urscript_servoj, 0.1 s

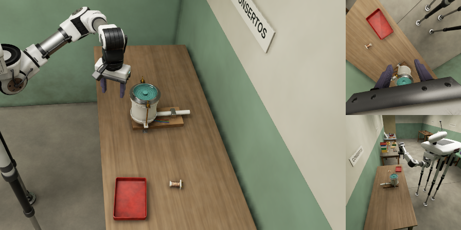R joints -13 111 63 104 61 110 36, 535 -288 411, 0 0 -100, -67 74 1, 58. Torso joints 677. Base. Camera 182 -1041 1200, 45 52 -73, 83 -54 13
servoj([-0.2295, 1.9298, 1.0911, 1.8205, 1.0719, 1.9112, 0.6350])
rq_move(122)
set_torso([0.677])
set_base([0.000, 0.000, 0.0000])

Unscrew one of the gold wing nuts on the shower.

servoj([-0.2695, 1.9109, 1.1449, 1.7463, 1.1442, 1.9074, 0.6534])
set_base([0.000, 0.000, 0.0003])
